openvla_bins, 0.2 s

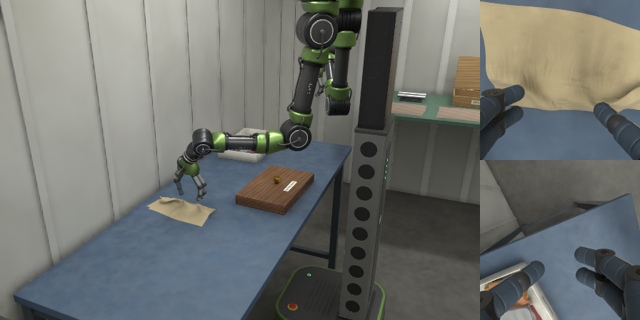R 392 -357 2357, 2 93 37, 74 23 -63, 30, tips 0 -24 146, 12 23 147, -12 23 147. L -192 131 1717, 2 93 37, -88 -16 45, 69, tips 0 43 146, 12 -43 147, -12 -44 147. Base. Camera 1690, -1 -93 -38

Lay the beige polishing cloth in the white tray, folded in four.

128 128 128 128 128 128 61 128 128 128 128 128 128 128 128 128 127 136 135 128 128 128 130 128 130 128 128 127 128 128 128 128 128 128 128
